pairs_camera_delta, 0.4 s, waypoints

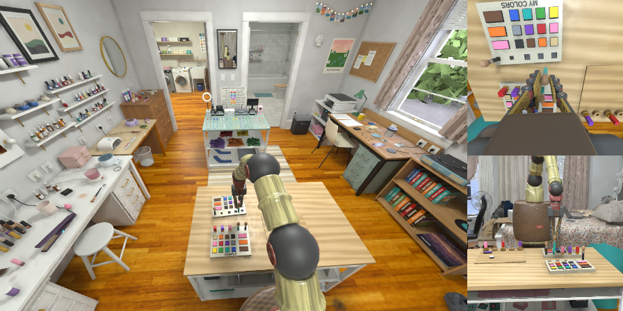R 35 336 1076, 1 80 60, 99 -7 9, 19. Base. Camera 1092, 0 -79 -61

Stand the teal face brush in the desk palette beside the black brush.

position x=-94 y=-20 z=+28 rotation rx=+0.8 ry=+0.7 rz=+1.4 grip=-8 | base forward=+1 left=+0 turn_left=+0.0
